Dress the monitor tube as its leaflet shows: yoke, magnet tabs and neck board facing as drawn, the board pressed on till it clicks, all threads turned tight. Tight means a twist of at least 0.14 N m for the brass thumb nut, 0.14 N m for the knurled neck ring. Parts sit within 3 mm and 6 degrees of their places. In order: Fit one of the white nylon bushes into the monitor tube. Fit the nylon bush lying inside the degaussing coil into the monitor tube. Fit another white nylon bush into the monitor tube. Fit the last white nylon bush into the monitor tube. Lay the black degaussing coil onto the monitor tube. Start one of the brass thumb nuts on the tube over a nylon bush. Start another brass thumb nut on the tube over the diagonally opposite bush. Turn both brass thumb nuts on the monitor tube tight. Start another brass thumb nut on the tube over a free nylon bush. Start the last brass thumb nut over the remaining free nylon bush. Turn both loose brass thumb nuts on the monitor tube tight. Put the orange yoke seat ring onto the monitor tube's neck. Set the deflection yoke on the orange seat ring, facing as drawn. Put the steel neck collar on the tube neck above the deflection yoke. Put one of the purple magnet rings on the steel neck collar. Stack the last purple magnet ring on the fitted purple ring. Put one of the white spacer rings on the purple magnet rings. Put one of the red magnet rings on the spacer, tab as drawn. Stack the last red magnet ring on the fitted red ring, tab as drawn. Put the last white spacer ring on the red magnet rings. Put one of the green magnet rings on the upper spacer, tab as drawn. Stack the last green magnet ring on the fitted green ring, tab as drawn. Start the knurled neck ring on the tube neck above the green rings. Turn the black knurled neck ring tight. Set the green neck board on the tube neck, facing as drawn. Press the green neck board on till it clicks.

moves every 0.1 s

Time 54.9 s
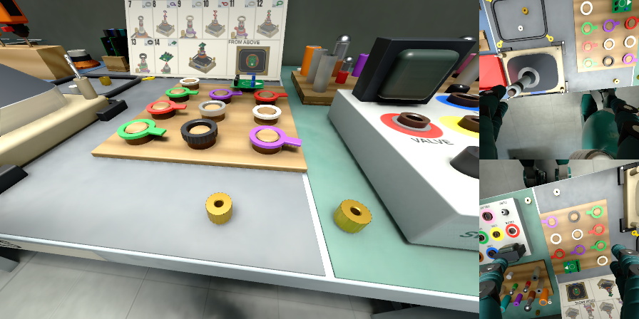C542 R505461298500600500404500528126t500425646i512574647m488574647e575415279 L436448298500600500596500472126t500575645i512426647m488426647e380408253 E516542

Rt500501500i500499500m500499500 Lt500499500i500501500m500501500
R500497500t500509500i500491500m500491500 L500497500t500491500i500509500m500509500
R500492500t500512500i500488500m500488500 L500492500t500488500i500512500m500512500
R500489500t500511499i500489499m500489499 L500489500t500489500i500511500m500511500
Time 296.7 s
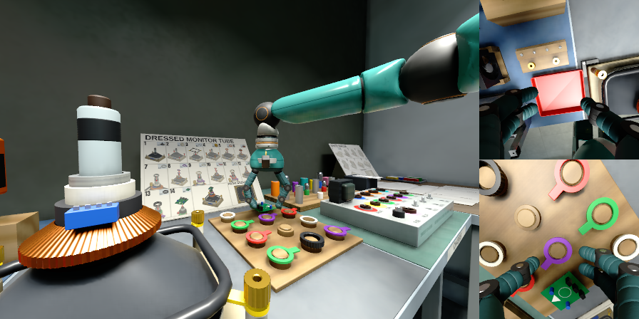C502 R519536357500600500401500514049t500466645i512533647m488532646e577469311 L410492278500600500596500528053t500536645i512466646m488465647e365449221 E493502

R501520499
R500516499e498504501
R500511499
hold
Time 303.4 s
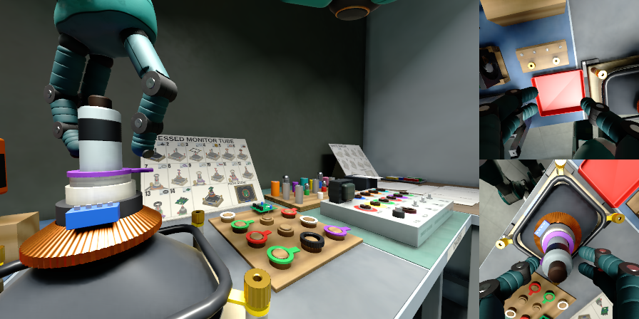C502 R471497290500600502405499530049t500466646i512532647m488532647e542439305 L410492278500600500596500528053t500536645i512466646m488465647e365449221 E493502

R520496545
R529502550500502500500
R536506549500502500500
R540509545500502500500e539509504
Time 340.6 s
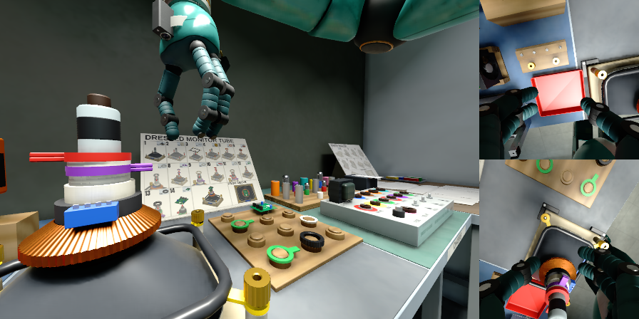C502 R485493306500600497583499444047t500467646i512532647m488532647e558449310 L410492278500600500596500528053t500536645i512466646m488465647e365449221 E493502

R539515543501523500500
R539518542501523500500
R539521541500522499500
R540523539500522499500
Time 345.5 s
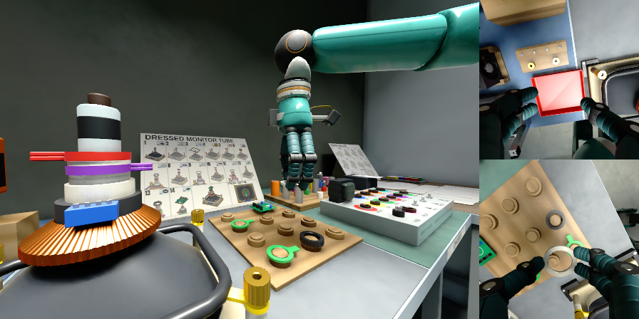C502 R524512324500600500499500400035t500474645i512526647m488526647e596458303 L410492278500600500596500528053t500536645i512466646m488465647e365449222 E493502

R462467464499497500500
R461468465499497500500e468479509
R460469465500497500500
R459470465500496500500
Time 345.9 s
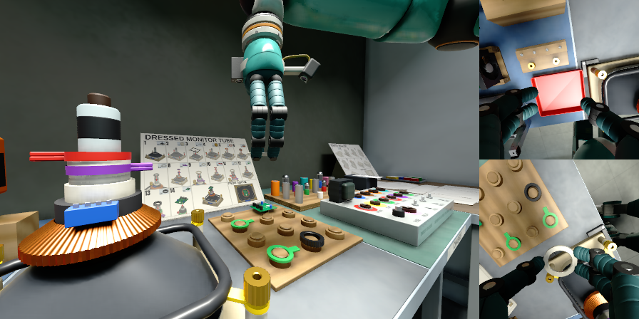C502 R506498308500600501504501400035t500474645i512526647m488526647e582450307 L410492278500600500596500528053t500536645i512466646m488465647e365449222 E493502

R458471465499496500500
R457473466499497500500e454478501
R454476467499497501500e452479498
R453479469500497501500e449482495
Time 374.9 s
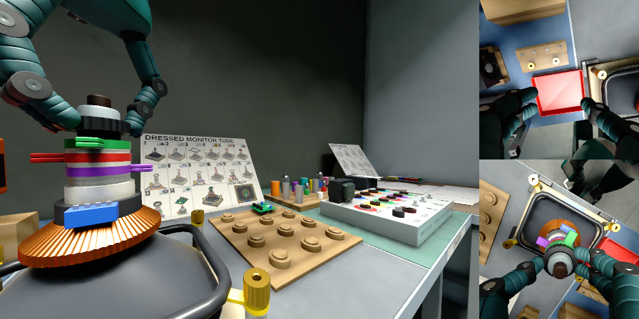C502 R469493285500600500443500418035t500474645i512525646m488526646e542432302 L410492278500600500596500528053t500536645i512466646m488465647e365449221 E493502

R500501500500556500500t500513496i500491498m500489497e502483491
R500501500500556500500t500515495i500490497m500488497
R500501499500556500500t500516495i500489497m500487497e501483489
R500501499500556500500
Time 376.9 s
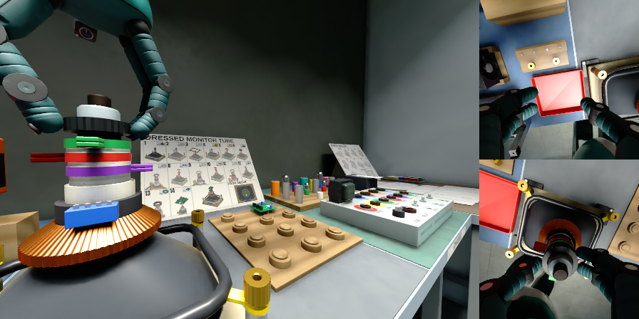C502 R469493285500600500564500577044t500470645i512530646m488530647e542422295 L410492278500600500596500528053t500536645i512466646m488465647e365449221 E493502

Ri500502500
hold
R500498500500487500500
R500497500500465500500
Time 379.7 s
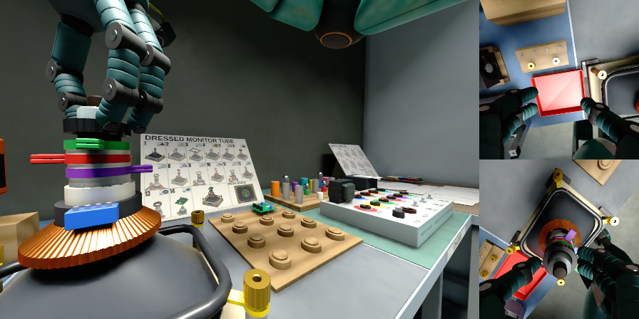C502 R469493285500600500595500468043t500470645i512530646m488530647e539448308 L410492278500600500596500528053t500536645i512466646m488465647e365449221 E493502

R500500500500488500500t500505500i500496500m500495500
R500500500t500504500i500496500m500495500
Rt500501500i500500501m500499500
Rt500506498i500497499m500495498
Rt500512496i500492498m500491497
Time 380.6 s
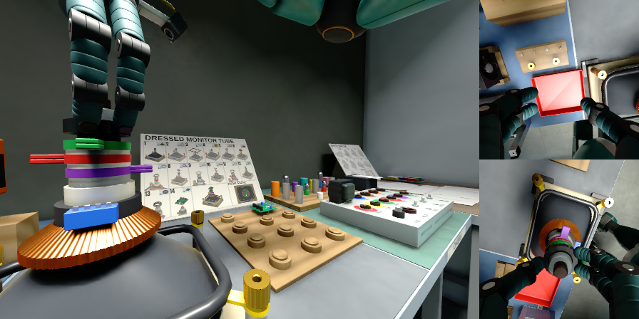C502 R469493285500600500569500428035t500474645i512526646m488526646e539446307 L410492278500600500596500528053t500536645i512466646m488465647e365449221 E493502

R500500500500556500500
R500500500500557500500e504485495
R500500500500556500500i500493498
R500500500500556500500i500492498
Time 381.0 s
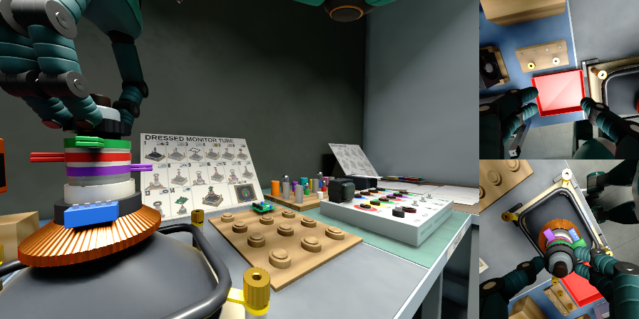C502 R469492285500600500492500400035t500474645i512526646m488526646e541440305 L410492278500600500596500528053t500536645i512466646m488465647e365449221 E493502

R499501500500556500500e503485494
R499500500500556501500t500512497m500490498
R499500500500556501500t500513496i500490497m500489497e503484493
R499501500500557500500t500515495i500489497m500488497
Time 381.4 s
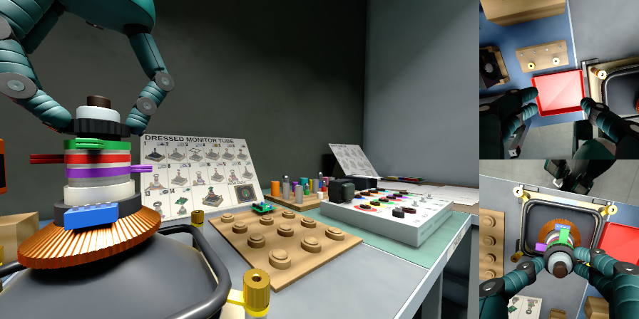C502 R469493285500600500420500440035t500474645i512526646m488526646e542434302 L410492278500600500596500528053t500536645i512466646m488465647e365449221 E493502

R499501500500557500500e501484491
R499500500500556501500
R499500500500556501500m500489497e502484490
R499501500500556501500
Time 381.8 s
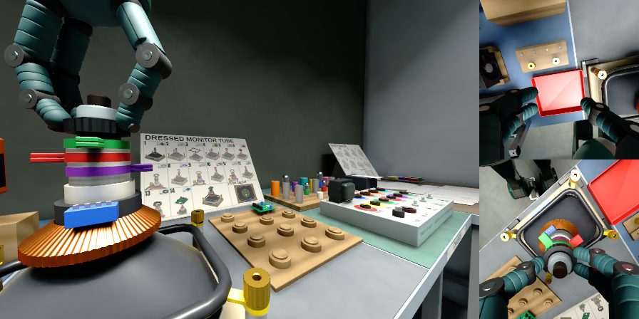C502 R469492285500600500402500520035t500474645i512525646m488526646e542426298 L410492278500600500596500528053t500536645i512466646m488465647e365449221 E493502

R499501500500556500500t500513496i500492498m500491498e500483488
R499501500500556500500t500514496i500491498m500489498e499491494
R499501500500556501500t500513497i500492498m500490498e500499500
R499501500500556501500t500511497i500493498m500491498e501499500
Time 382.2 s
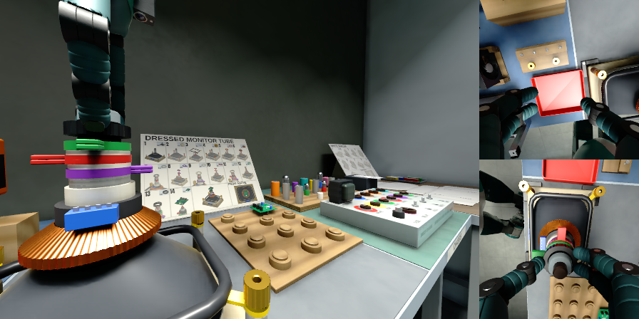C502 R469493285500600500450500586035t500474645i512525646m488526647e542423295 L410493278500600500596500528053t500536645i512466646m488465647e365449221 E493502

R499501500500556500500t500513496i500492498m500490497e500500500
R499501500500556500500t500514496i500491498m500489497e499501500
R500501500500556500500t500513496i500492498m500490497e500500500
R500501501500557500500t500514496i500490498m500489497e500500500
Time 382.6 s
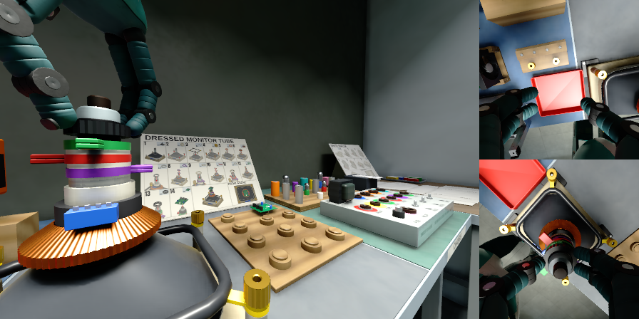C502 R469493285500600500531500595035t500474645i512526646m488526647e542422295 L410492278500600500596500528053t500536645i512466646m488465647e365449221 E493502

R500501500500546500500t500507498i500495499m500494499e500500500
R500501500500527500500t500501500i500499500m500500501
R500500500500512500500t500498500i500501500m500502500
Rt500497500i500503500m500503500
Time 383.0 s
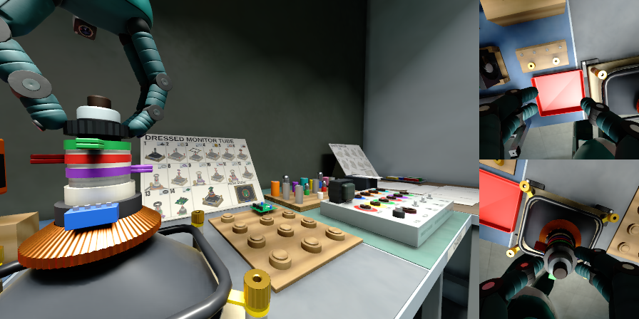C502 R469493285500600500563500578038t500472645i512527647m488528647e542422295 L410492278500600500596500528053t500536645i512466646m488465647e365449221 E493502

Rt500497500i500504500m500504500
Rt500497500i500504500m500504500
Rt500497500
hold
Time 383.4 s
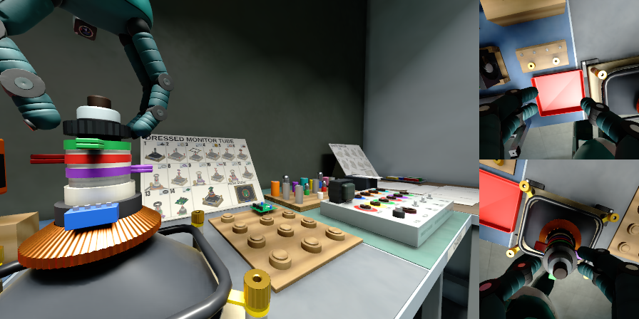C502 R469493285500600500563500578046t500468645i512531647m488532647e542422295 L410492278500600500596500528053t500536645i512466646m488465647e365449221 E493502

R500500500500487500500
R500499500500465500500
R501498500500450500500
R501499501500445500500e500515510
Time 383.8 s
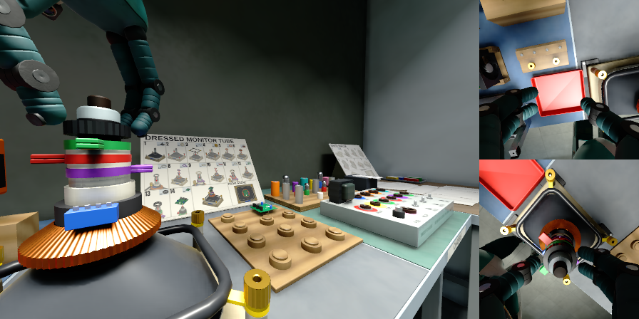C502 R469492285500600499513501599047t500468645i512531647m488532647e542426298 L410492278500600500596500528053t500536645i512466646m488465647e365449221 E493502

R500500501500444500500
R500500500500444500500
R501500500500444500500e499515508
R501500501500444500500
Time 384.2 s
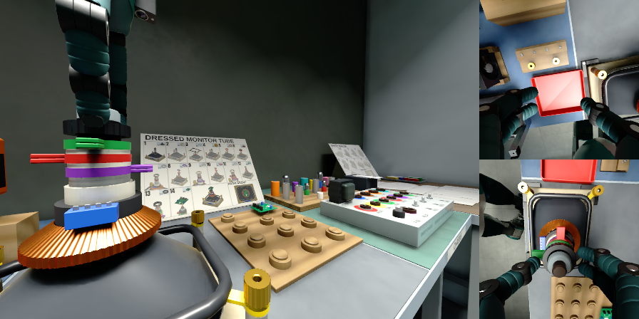C502 R469492285500600500434500575047t500468645i512531647m488532647e542433302 L410492278500600499596500528053t500536645i512466646m488465647e365449221 E493502

R500500501500444500500
R500500500500444500500e497516507
R500500500500444500500
R500501500500444500500e497511504
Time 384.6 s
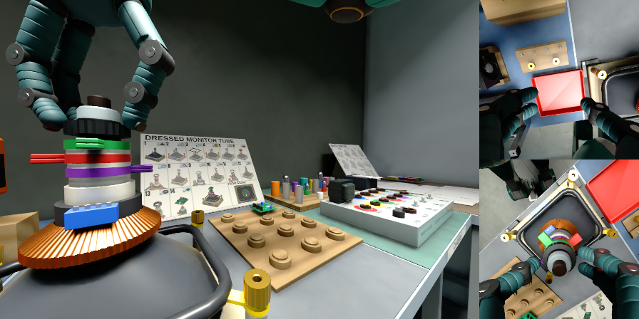C502 R469492285500600500400500501047t500468645i512531647m488532647e541440305 L410492278500600500596500528053t500536645i512466646m488465647e365449221 E493502

R500501501500444500500
R500500501501444500500
R500500500500444500500
R500500500500444500500e496512503
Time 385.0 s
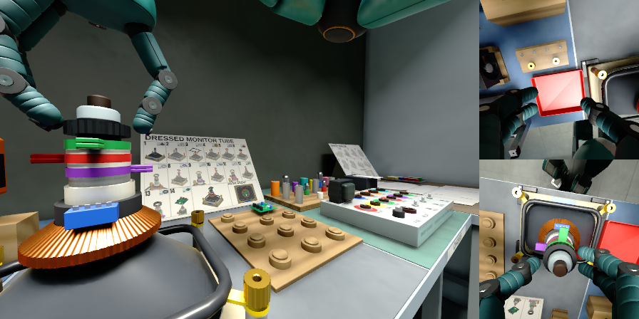C502 R469492285500600499433499426047t500468645i512531647m488532647e540446307 L410492278500600500596500528053t500536645i512466646m488465647e365449221 E493502

R500500501500445500500
R500500500501444500500e500500500
R500500500501444500500e498498499
R499499500500444499500e498498499
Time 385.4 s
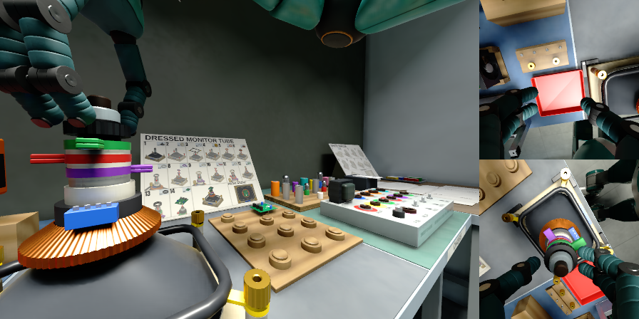C502 R469492286500600500510500400047t500468645i512531647m488532647e539448308 L410492278500600500596500528053t500536645i512466646m488465647e365449221 E493502

R499501500500444499500e500497499
R500501500500444500500
R500500499500444500500e500503501
R500501499500444500500e501496499
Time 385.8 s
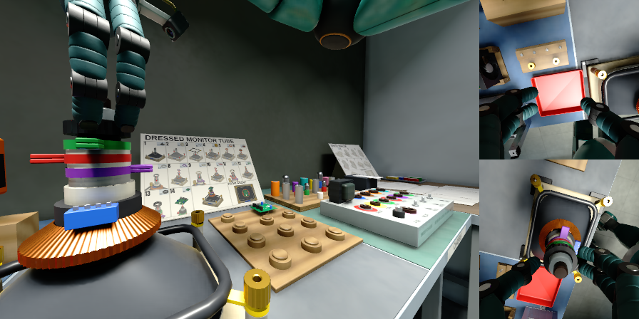C502 R469492285500600500581500441047t500468645i512531647m488532647e538449308 L410492278500600500596500528053t500536645i512466646m488465647e365449221 E493502

R500501500500454500500t500505500i500495500m500494499
R500502500500473500500
R500500500500488500500t500505500i500495500m500494500
R500500500t500501500i500499500m500499500
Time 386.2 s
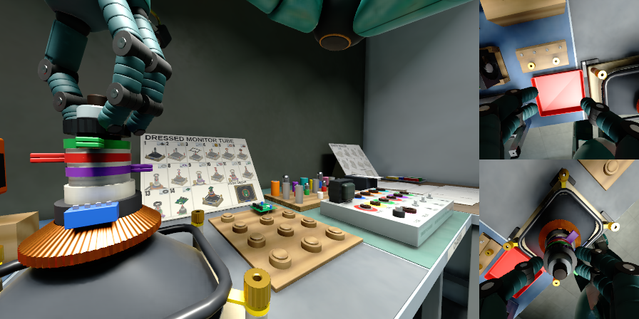C502 R469493285500600500597500474039t500471646i512527647m488527647e538449308 L410492278500600500596500528053t500536645i512466646m488465647e365449221 E493502

Rt500506498i500496499m500496499
Rt500512497i500492498m500492498
Rt500515495i500489497m500489497
R500500500500513500500t500514496
R500500500500535500500t500515496i500488497m500488497e503491498
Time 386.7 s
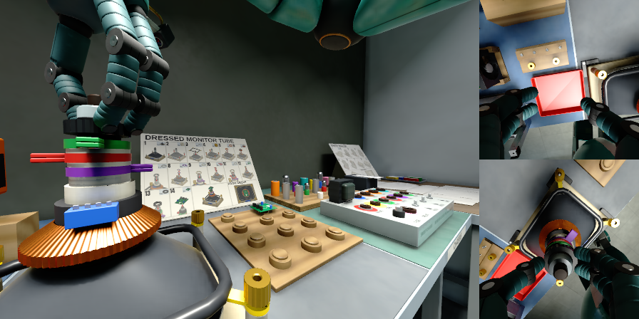C502 R469493285500600500592500460036t500473645i512526646m488527646e538449308 L410492278500600500596500528053t500536645i512466646m488465647e365449221 E493502

R500500500500550500500
R500500500500555500500
R500500500500556500500e504486496
R500500499500556500500
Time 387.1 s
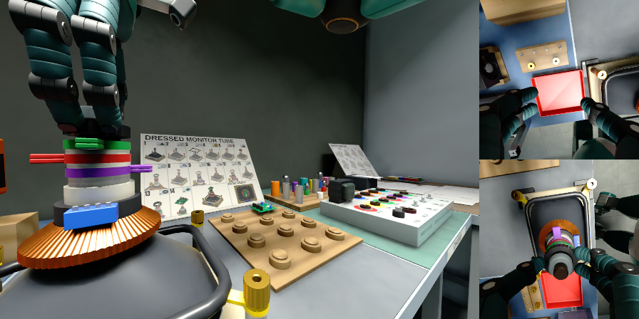C502 R469493286500600500533500406036t500474645i512526646m488527646e540443306 L410492278500600500596500528053t500536645i512466646m488465647e365449221 E493502

R500500499500556500500e503486495
R499501500500556500500
R499500500500557501500e503485494
R499500500500557501500
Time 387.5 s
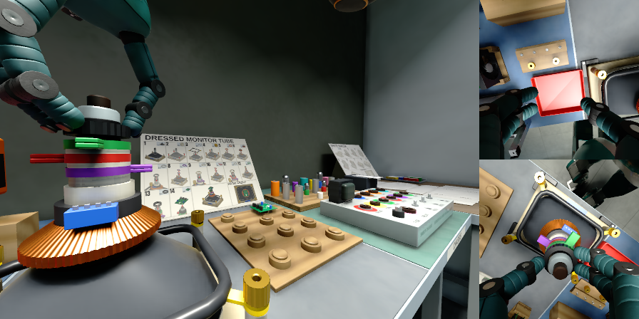C502 R470493285500600500451500413035t500474645i512526646m488526646e541437304 L410492278500600500596500528053t500536645i512466646m488465647e365449221 E493502

R499501500500556500500e502483492
R499501500500556500500
R499500500500556501500
R499500501500556501500e502484491
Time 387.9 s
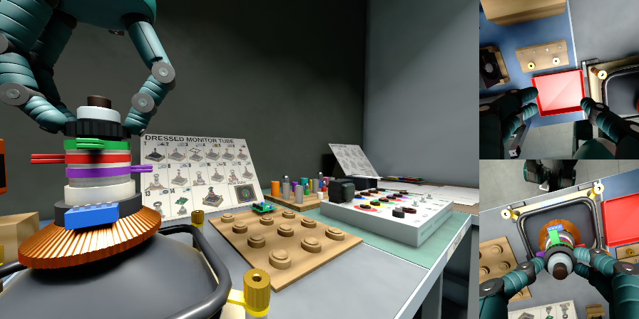C502 R470493285500600500402500478035t500473645i512526646m488526646e542430301 L410492278500600500596500528053t500536645i512466646m488465647e365449221 E493502

R499501501500556500500
R499501501500557500500e500483489
R499501501500556501500
R499501501500556501500
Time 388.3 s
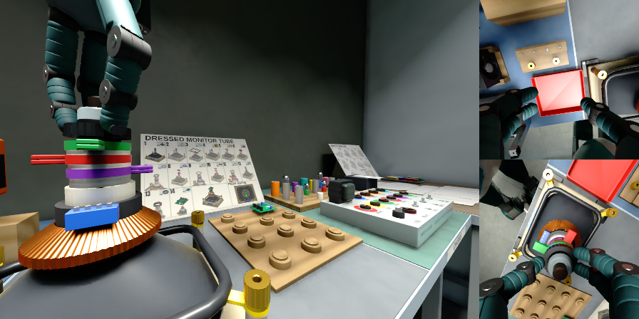C502 R469493285500600500419500558035t500473645i512526646m488526646e542423296 L410492278500600500596500528053t500536645i512466646m488465647e365449221 E493502

R499501501500556500500e500495496
R500501501500556500500e500502501
R500501501500556500500e501504503
R500501501501557500500e500500500
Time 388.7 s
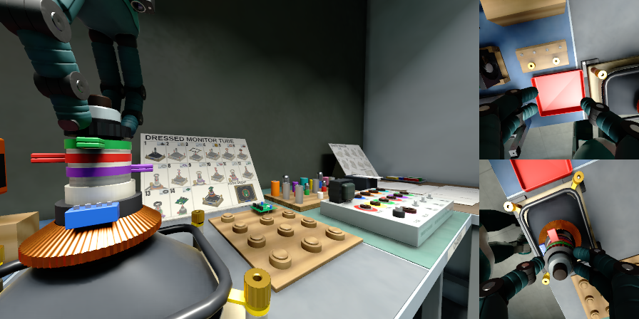C502 R469493285500600499490501599035t500473645i512526646m488526646e542422295 L410492278500600500596500528053t500536645i512466646m488465647e365449221 E493502

R500501501501557500500e499500500
R500501501500556500500e500501501
R500501501500545500500t500508498i500494499m500494499e500501501
R501501500500527500500t500499500i500499500m500499500
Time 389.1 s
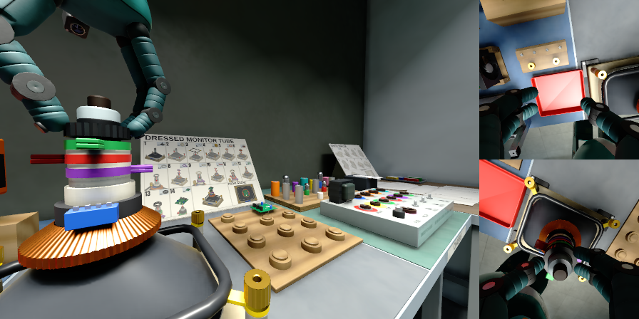C502 R469493285500600500558500581036t500473645i512526646m488526647e542423295 L410492278500600500596500528053t500536645i512466646m488465647e365449221 E493502

R501501500500512500500t500499500i500502500m500501500
Rt500498500i500503500m500503500
Rt500497500i500504500m500504500
Rt500497500m500504500
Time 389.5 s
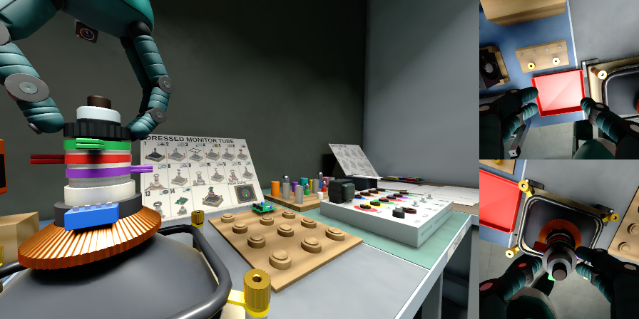C502 R469493285500600499563500578043t500469645i512529647m488529647e542422295 L410492278500600500596500528053t500536645i512466646m488465647e365449221 E493502

hold
R499499500501488500500i500502500
R499498500500465500500t500499500
R500498500500449500500
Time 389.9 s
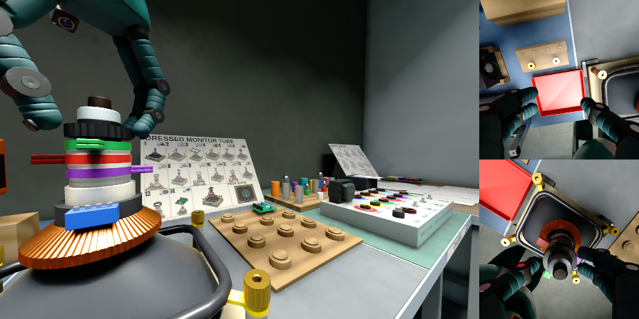C502 R469493285500600500533500594046t500468645i512531647m488531647e542424297 L410492278500600500596500528053t500536645i512466646m488465647e365449221 E493502

R501499500500445500500e500515510
R501499500500444500500
R500499500500444500500
R500500501500444500500e498516508
